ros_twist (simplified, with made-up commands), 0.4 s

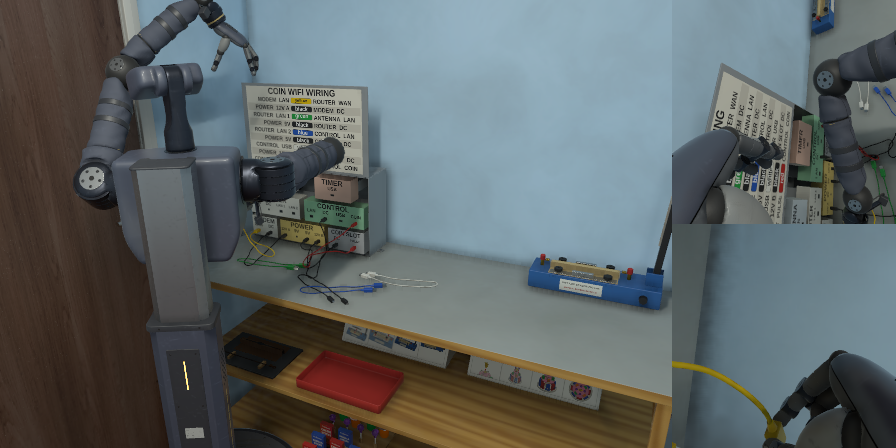R 664 -40 926, 85 -2 -53, 2 100 -2, 3, tips 15 34 124, 16 59 125, 7 45 62, -10 43 56, -22 42 51. L 423 -93 1450, 15 16 -97, -13 98 15, 96, tips 15 12 123, 21 -106 124, 4 -106 125, -13 -107 122, -28 -104 102. Base. Camera -1350 -373 1599, 94 -1 -35, -2 -100 -3

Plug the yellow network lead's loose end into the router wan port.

right_twist: {linear: {x: 0.085, y: -0.005, z: -0.017}, angular: {x: 0.11, y: 0.29, z: -0.67}}
right_gripper: {position: 0.000}
right_thumb: {thumb_x: 0.001, thumb_y: 0.007, thumb_z: -0.003}
right_index: {index_x: 0.000, index_y: -0.007, index_z: -0.005}
right_middle: {middle_x: 0.000, middle_y: 0.000, middle_z: 0.000}
right_ring: {ring_x: 0.000, ring_y: 0.000, ring_z: 0.000}
right_little: {little_x: 0.000, little_y: 0.000, little_z: 0.000}
left_twist: {linear: {x: 0.000, y: 0.000, z: 0.000}, angular: {x: 0.00, y: 0.00, z: 0.00}}
left_gripper: {position: 0.096}
left_thumb: {thumb_x: 0.000, thumb_y: 0.000, thumb_z: 0.000}
left_index: {index_x: 0.000, index_y: 0.000, index_z: 0.000}
left_middle: {middle_x: 0.000, middle_y: 0.000, middle_z: 0.000}
left_ring: {ring_x: 0.000, ring_y: 0.000, ring_z: 0.000}
left_little: {little_x: 0.000, little_y: 0.000, little_z: 0.000}
cmd_vel: {linear: {x: 0.000, y: 0.000}, angular: {z: 0.000}}
